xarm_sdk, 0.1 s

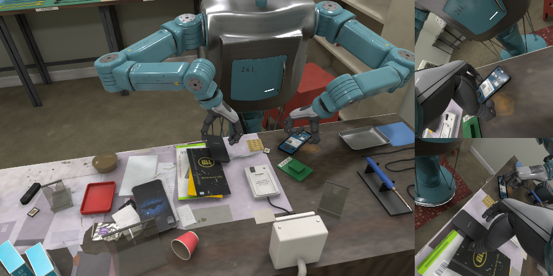R 463 -195 58, 3 -29 -96, -4 96 -29, 69, tips 15 5 124, 21 89 125, 4 89 125. L 472 59 22, 11 -3 -99, 77 63 7, 35, tips 15 -12 112, 15 -82 112, 6 -43 74. Base. Camera 1172 -288 646, -77 7 -63, 13 99 -5
right.set_servo_cartesian([462.9, -194.8, 57.7, -163.1, 1.1, -177.1])
right.set_gripper_position(609)
right.move_thumb(14.9, 5.1, 124.1)
right.move_index(20.8, 88.9, 124.9)
right.move_middle(4.1, 88.8, 125.1)
left.set_servo_cartesian([472.0, 58.5, 22.4, 176.0, 5.3, 129.1])
left.set_gripper_position(311)
left.move_thumb(15.3, -12.2, 111.7)
left.move_index(15.5, -81.6, 112.5)
left.move_middle(6.4, -43.2, 74.1)
base.move(0.0, 0.0, 0.0)

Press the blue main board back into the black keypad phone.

right.set_servo_cartesian([462.6, -194.6, 57.3, -163.1, 1.1, -177.1])
right.set_gripper_position(612)
right.move_thumb(15.0, 4.8, 124.1)
right.move_index(20.8, 89.1, 124.9)
right.move_middle(4.2, 89.2, 125.1)
left.set_servo_cartesian([481.9, 65.9, 23.4, 171.8, 2.0, 128.8])
left.set_gripper_position(312)
left.move_index(15.6, -81.3, 112.5)
left.move_middle(6.4, -43.3, 73.7)
base.move(-0.1, 0.0, 0.0)
